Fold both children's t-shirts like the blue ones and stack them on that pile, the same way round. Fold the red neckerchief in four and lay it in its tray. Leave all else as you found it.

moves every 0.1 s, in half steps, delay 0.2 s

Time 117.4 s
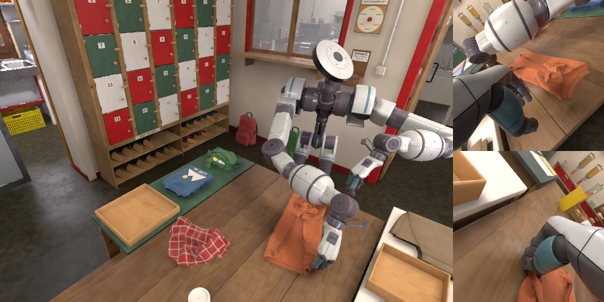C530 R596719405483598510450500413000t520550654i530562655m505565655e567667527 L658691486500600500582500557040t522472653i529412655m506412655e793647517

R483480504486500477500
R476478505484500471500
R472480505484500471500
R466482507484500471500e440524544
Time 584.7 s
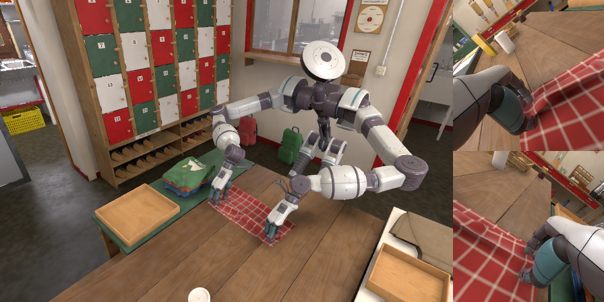C530 R498722498497600496433495426034t521529653i530583654m506582654e494662634 L558722443496600497567505574031t522469653i530418654m506417654e692652464

hold
Rt500505499i500497500m500498500 L501504498t500498500
Rt500498501i500501501m500499500 Lt500497499
Rt499487503i500506502m500505501
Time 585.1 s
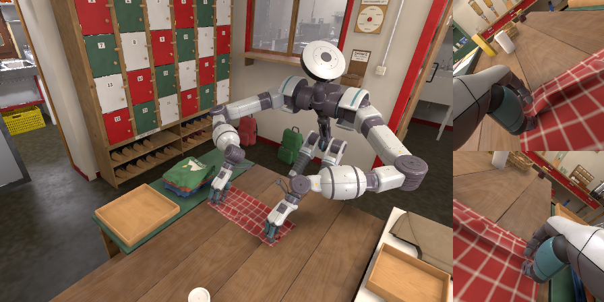C530 R498722498497600496433495426011t522546650i530577652m506578653e494662634 L558722443497600497567505574031t522469653i530418654m506417654e692652464

Rt499488503 L500504500t500497499
Rt499490502
Rt499493501 Li500501500m500501500
Rt500494501 Lt500495499i500504499m500502499
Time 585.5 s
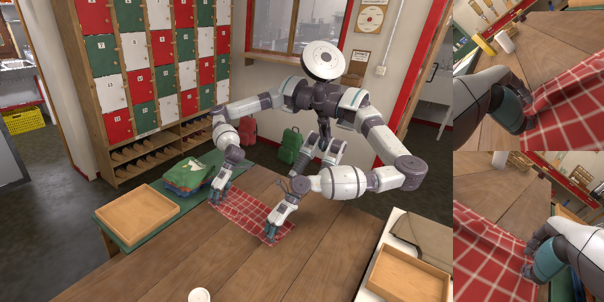C530 R498722498497600496433495426024t522537652i530582654m506582654e494662634 L558722443497600497567505574029t522466653i530418654m506417654e692652464

Lt501492499i500506499m500503499
Lt501492499m500503499
Lt500495499
Rt500497501 Lt500499500
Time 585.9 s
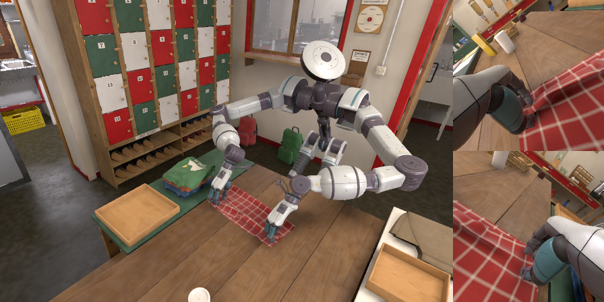C530 R498722498497600496433495426029t521533653i530582654m506582654e494662634 L558722443497600497567505574023t522463652i530421654m506419654e692652464

Lt499502500i500499500
Lt500503501
R500502500 L500496500t500504501i500498501m500500501
R500494500 L500488500
R500484500 L500480500t500503501
R500476500t501500500 L500476500t499505501i500496500m500497500
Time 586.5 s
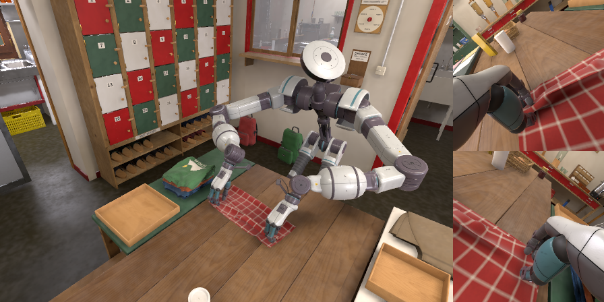C530 R498721498497600496433495426029t521532654i530582654m506582654e494662633 L558722443496600497567505574019t522461652i530422654m506421654e692652464

R500478500t500502499 L500478500
R500488500t500503499
Lt500501500
hold
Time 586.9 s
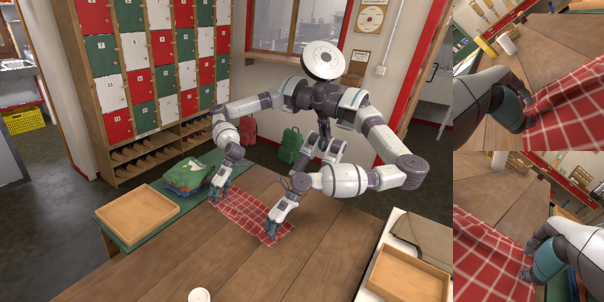C530 R498718498497600496433495426031t521531654i530582654m506582654e493660634 L558718443496600497567505574025t521465653i530420654m506419654e693650463

R504498506t500496500i500504500m500504500 L505498504t500503500i500497500m500497500
R511496516 L514494513t500505500i500496500m500495500
R525490533m500504500 L529490523i500496500m500496500
R540486550 L547486538
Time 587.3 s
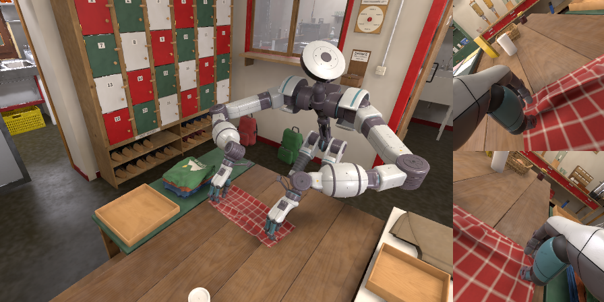C530 R498717498497600496433495426030t521533653i530583655m506583654e493660634 L558717443496600497567505574029t521467653i530417654m506417654e693650463

R550484565i500501500e494492545 L559484549e555488504
R555486569503502499500e493490547 L564486554501502498500e559486506
R550488565e495492541 L559490549e553488508
R544494556e498496536 L550494541e547492507
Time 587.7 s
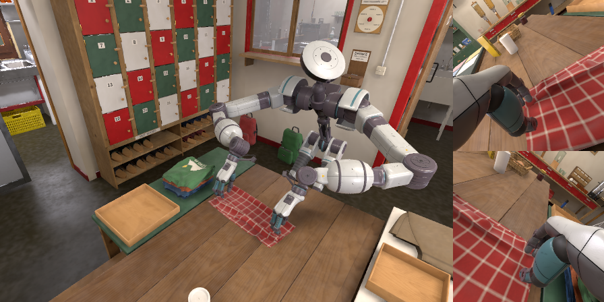C530 R506715508496600496433494426037t521529653i530586655m506587654e492660642 L567714451496600496567505574038t521471653i530413654m506413654e702649464

R534496543e499500528 L539496532
R523498532503502497500e498498519 L529498523503502497500
R515502520e499498508 L517504516
R507512509 L508512506
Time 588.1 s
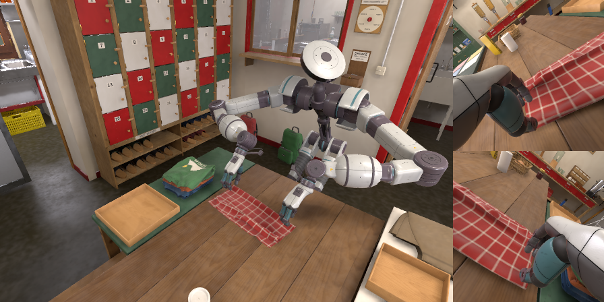C530 R514713519497600496432495427037t521529653i530587655m506587654e491659650 L577713459496600496568505573038t521471653i530413654m506413654e712647466

R501518503 L503518503
R500518500 L500516500
R500514500 L500514500
R500508500
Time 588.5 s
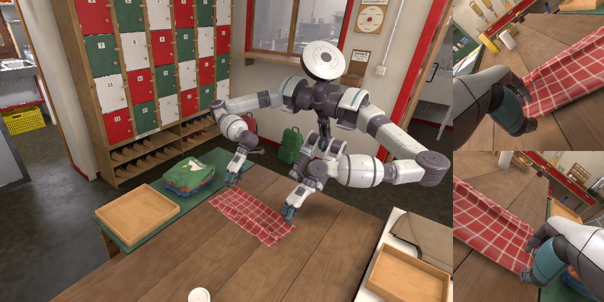C530 R517714523498600497431497427037t521529653i530587655m506587654e491660651 L580715462497600498569504573038t521471653i530413654m506413654e714648466

hold
hold
R500502500 L498502499
R504512502 L496512498
R508524506 L497524497
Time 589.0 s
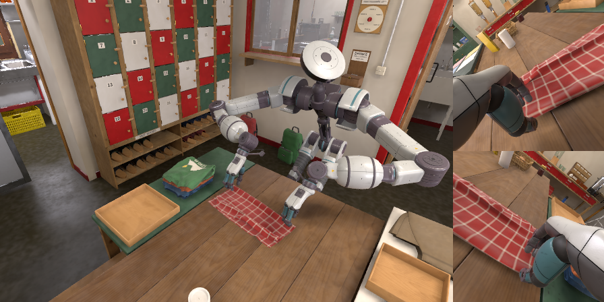C530 R517716523498600498431497427037t521529653i530587655m506587654e492661651 L580716462497600498569503572038t521471653i530413654m506413654e714649466

R510530507 L498532495
R508528506 L498530495
R506520502 L496520498
R504512502 L498510499
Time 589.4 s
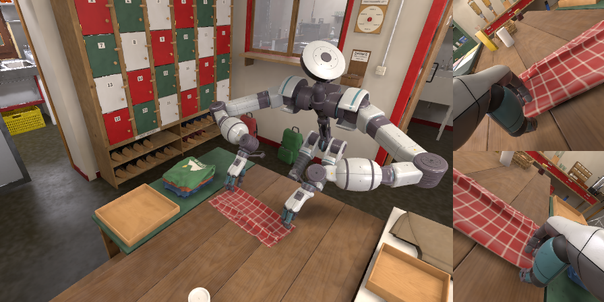C530 R519720523498600498431497427037t521529653i530587655m506587654e492663652 L580721461498600498569503573038t521471653i530413654m506413654e713651466

hold
R500508500
Rt501497501 L500508500t501499500
R498506499 Lt502499500
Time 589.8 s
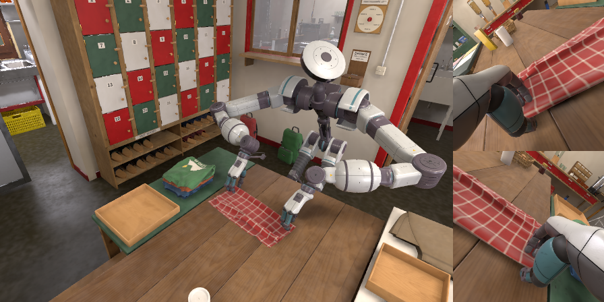C530 R520722524498600498431497427036t521531653i530587655m506587654e493664652 L579722461498600498569503572038t520471653i530413654m506413654e713652466

hold
R500506500t501496501 Lt502499501
hold
L500506500
hold
Rt501495501 Lt502500500
hold
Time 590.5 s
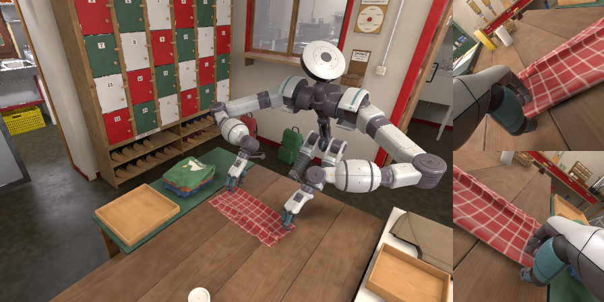C530 R519722524498600498431497427036t521530653i530587655m506587654e493664652 L579722461498600498569503572037t521471653i530413654m506413654e713651466

Lt503500500
Rt501499501i500499500m500499500 Lt502497500i500501500m500501500
Rt500504500i500495500m500495500 Lt501494500i500504500m500505500
hold
Rt500505500i500495500m500495500 Lt501494499i500504500m500505500
Ri500495500m500495500 Lt500494499i500504500m500505500
Rt500505500i500495500m500495500 Li500504500m500505500
Rt501506500i500495500m500495500 L499506497t500496500i500504500m500505500
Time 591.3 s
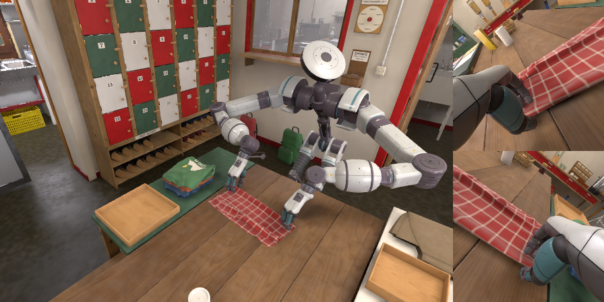C530 R520722524498600498432497427029t521532653i530582655m506582654e493664652 L579722461498600498569503572030t521468654i530417654m506418654e713651466

R496506498t501507499i500495500m500495500 Lt500496500i500504500m500505500
Rt501508499i500495500m500495500 Lt500495500i500504500m500505500
Rt500507499i500495500m500495500 Lt500494500i500504500m500505500
Ri500495500m500495500 Lt500494500i500504500m500505500
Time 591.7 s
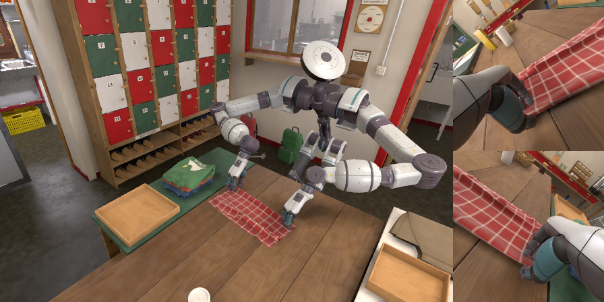C530 R520722524498600498432497427020t521535654i530576655m506576654e493664652 L579722461498600498569503572022t521465653i530422654m506424654e713652466

Rt500505500i500495500m500495500 Lt500493500i500504500m500505500
Rt500505500i500494500m500495500 Lt500493499i500505500m500505500
R499506497t500505500i500494500m500495500 Lt500492499i500505500m500505500
Rt500507500i500494500m500495500 Lt500493499i500505500m500505500
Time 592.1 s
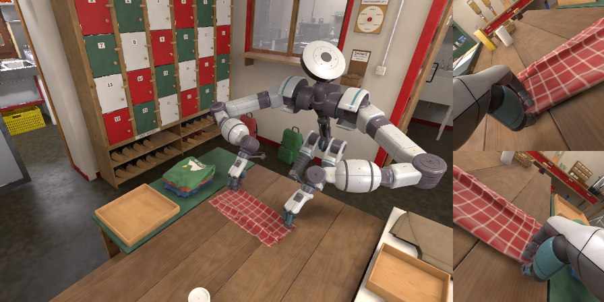C530 R520722524498600498432497427009t521540653i530570655m506570655e493664652 L579722461498600498569503572013t521461654i530427655m506430655e713651466

Rt500507499i500494499m500494499 Lt500494500i500505500m500505500
Rt501508499m500494500 L498508499t500494500i500505500m500505500
Rt501508499 Lt500494500i500505500
R498506499 Lt501492499i500506499
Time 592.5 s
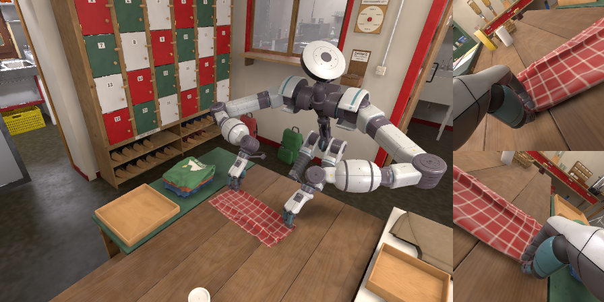C530 R520722524498600498432497427000t521544654i530564655m506564655e493664652 L579722461498600498569503572000t521455654i530433655m506436655e713652466

Rt501506498m500498499 Lt501494499i500505499
Rt501510497i499493498m501497498 Lt501491497i500505498m500503498
Rt501513496i499491497m501496498 L501508498t501487496i500507497m500504498
Lt501486496i499508497
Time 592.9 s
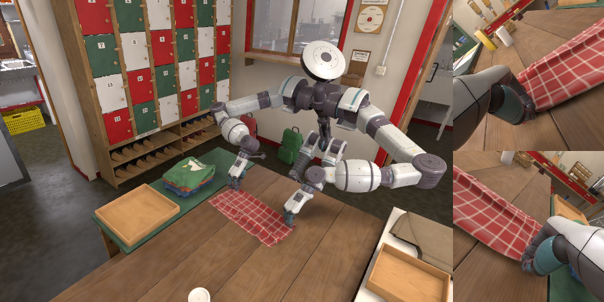C530 R520722524498600498432497427000t521546654i530564655m505562655e493664652 L579722461497600498569503572000t521454655i530435655m506438655e713652466

hold
hold
Rt501513496
hold
hold
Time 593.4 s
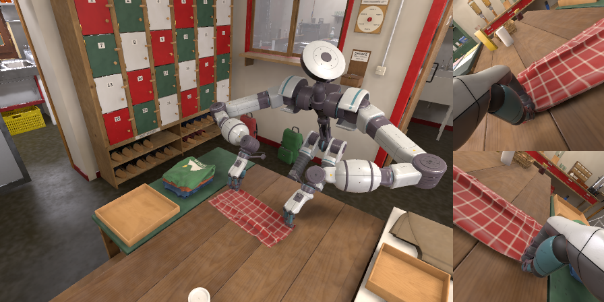C530 R520722524498600498431497427000t521545654i530562655m506561655e493664652 L579722461497600498569504572000t521453654i529435655m505440654e713652466

hold
R498508499
hold
R498506499
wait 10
R496500498t501517495i499490497m500495498 L501502498t502483495i500511496m501504498
R493490495500502500500m500495497 L499492497t502482494i500512496
R489472491t502518494 L499472497500502500500
R487454486499504502500 L497454497
R482440481 L497440492
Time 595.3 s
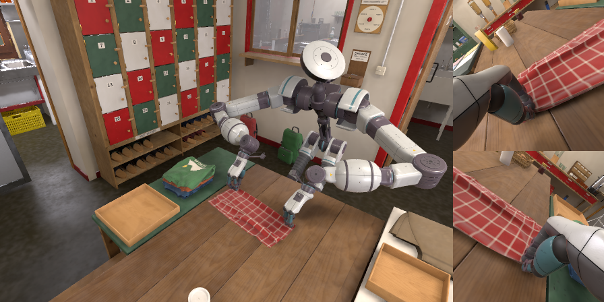C530 R519721524498600498431497428000t521546654i529561654m506560655e492664652 L579721461498600498569503573000t521452654i530435656m506440654e713651466

R480434476497500501500i500491496e492468483 L494436489e495470496
R475432472e492464483 L488434482498500499500e492468494
R476434470499498502500e493468480 L482434477497500501500e485472494
R475436467499498502500e495472476 L478436471497498501500
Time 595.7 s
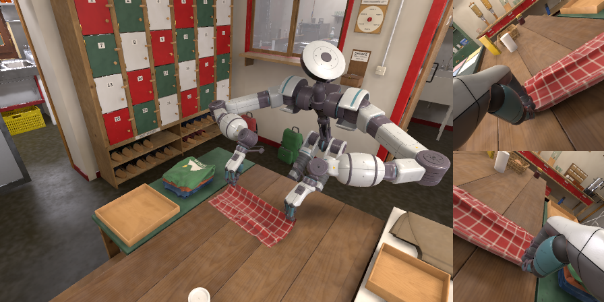C530 R515708519497600496430495429000t521546654i530560654m506560654e491659649 L578708459497600497569504572000t521452654i530435656m506440654e713647466

R474436465e495474476 L477438468
R473438462497498501500e497472472 L474438465499498502500
R472442460 L470442463499498502500
R469446461497498501500 L471446461497498501500
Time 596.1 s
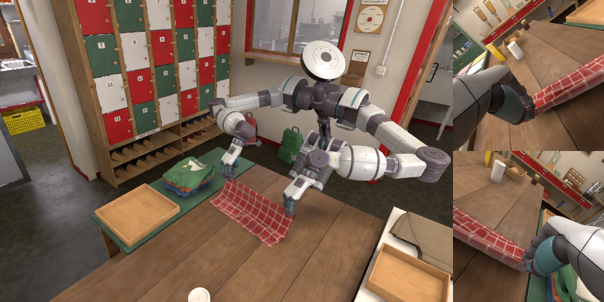C530 R509694512496600496431494428000t521545654i530560654m506560654e490653644 L573695453497600496569505572000t521452654i530435656m506440654e710641464

R469450461499498502500 L471450461497498501500
R466450457497498503500 L471452461497498501500
R465454455497498503500e501476468 L469454461497498501500
R464458452 L468456458497498503500e469480495
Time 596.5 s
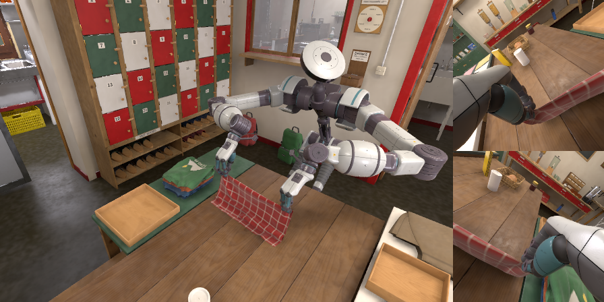C530 R503683503495600495432493427000t521545654i530560654m506560654e490648637 L567683445496600495568507573000t521452654i530435656m506440654e704638463

R462458451499498502500 L467458455498496504500e465480496
R461460448497496501500 L466460453e460482496
R461464448 L463464454497498501500e462488497
R462468451497498503500 L465468455e464488498
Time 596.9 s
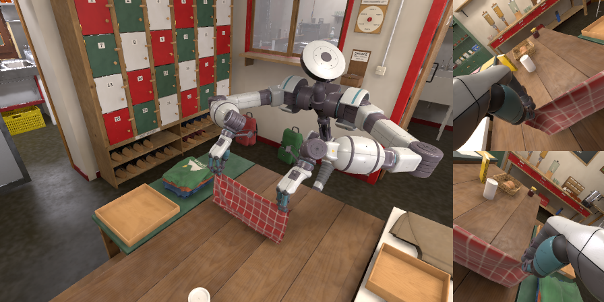C530 R495673493494600494434492426000t521545654i530560654m506560654e491643629 L560674435494600494566508575000t521452654i530435656m506440654e697634462

R466474457 L470474459497498503500e466490498
R477484468 L478480471
R485488480 L486488481
L495496491
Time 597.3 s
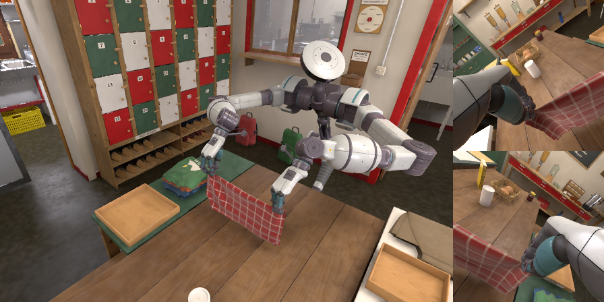C530 R487667483494600493435490425000t521545654i530560654m506560654e492639621 L553668426494600493565510576000t521452654i530435656m506440654e689632461

R498498499
L499500502
hold
hold
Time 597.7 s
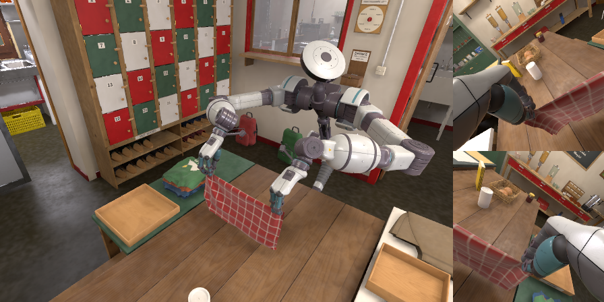C530 R486666481493599492435490425000t521545654i530560654m506560654e493639619 L552667424493599492565510575000t521452654i530435656m506440654e687631461

hold
hold
hold
hold
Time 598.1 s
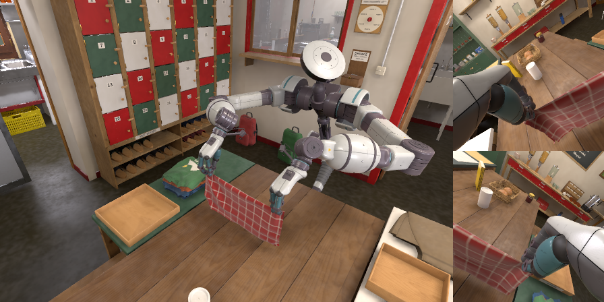C530 R486666481493599492435490425000t521545654i530560654m506560654e493639619 L552667425493599492565510575000t521452654i530435656m506440654e687631461

hold
hold
hold
hold
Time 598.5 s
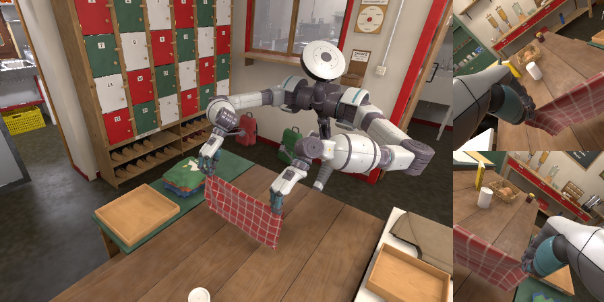C530 R486666481493599492435490425000t521545654i530560654m506560654e493639619 L552667425493599492565510575000t521452654i530435656m506440654e687631461

hold
hold
hold
hold
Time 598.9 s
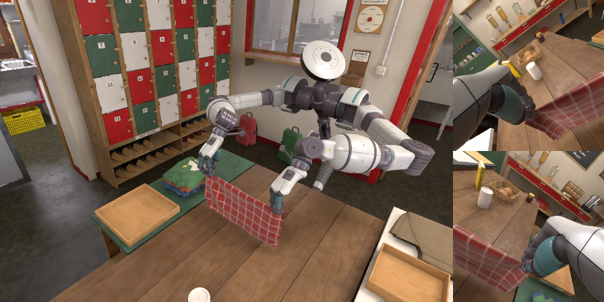C530 R486666481493599492435490425000t521545654i530560654m506560654e493639619 L552667425493599492565510575000t521452654i530435656m506440654e687631461

hold
hold
hold
hold
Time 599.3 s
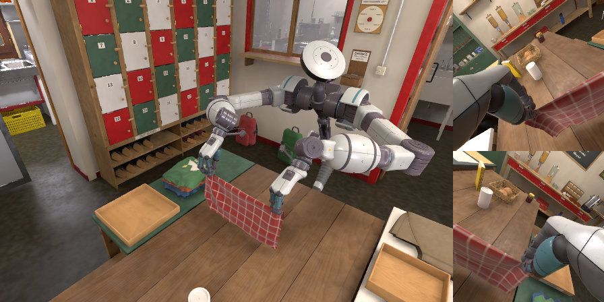C530 R486666481493599492435490425000t521545654i530560654m506560654e493639619 L552667425493599492565510575000t521452654i530435656m506440654e687631461

hold
hold
hold
hold
